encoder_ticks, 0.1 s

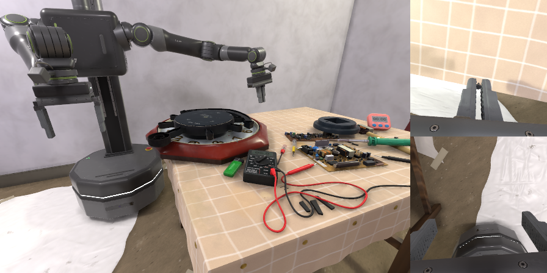R joints 55 -18 62 -6 -115 24, 598 26 642, 0 0 -100, 0 -100 0, 110. L joints -1 78 64 73 -75 159, 369 758 621, 9 17 -98, 7 -98 -16, 6. Torso joints 437. Camera 1150 207 795, -89 28 -36, 32 95 -3
2675,1842,2751,1985,745,2320,110,2039,2934,2775,2873,1193,3857,6,437

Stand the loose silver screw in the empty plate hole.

2675,1841,2751,1985,746,2320,110,2011,2951,2816,2876,1223,3849,0,437
